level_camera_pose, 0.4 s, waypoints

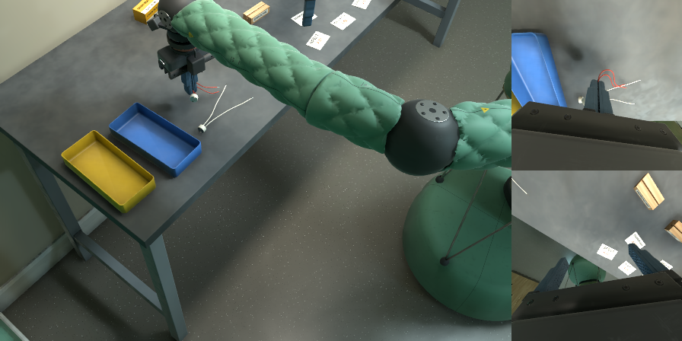R 120 774 1011, 0 100 0, -19 0 98, 110. L -126 851 816, 0 100 0, 79 0 61, 1. Camera 913, 2 82 57, 100 -2 0
R530693503500600500481500598110 L469713454500600500579500561001

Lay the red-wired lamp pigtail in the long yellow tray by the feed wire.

R530694503 L467703453500600500578500562000
